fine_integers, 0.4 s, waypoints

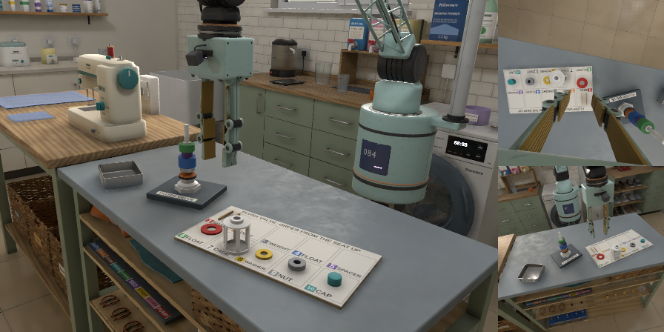R 985 136 194, 1 1 -100, 6 -100 -1, 58. Camera 1529 843 477, -63 -70 -33, -75 66 3
98541,13563,19397,-31335,-875,-198,5760

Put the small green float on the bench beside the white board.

94895,44,24251,-31412,-862,-6,5759
